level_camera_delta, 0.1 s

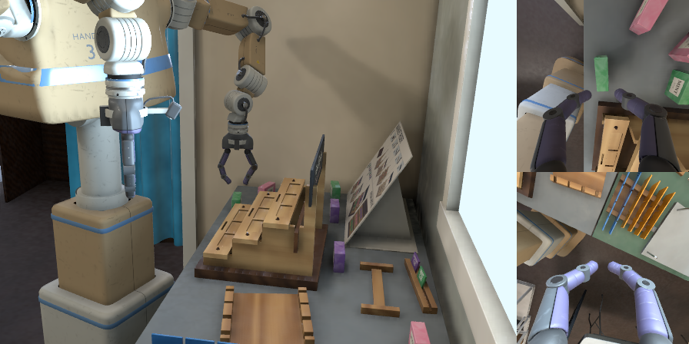R -205 302 857, 1 100 -5, 23 -5 -97, 14, tips 0 -16 146, 0 15 147. L -54 529 1577, -1 100 0, 100 1 -5, 34, tips 0 26 146, 0 -25 147. Base. Camera 638, 1 30 95, 100 -2 0

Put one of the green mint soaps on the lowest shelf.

R500500500500500500499t500500501i500500500 L498529515499499499501i500499500 B500500500
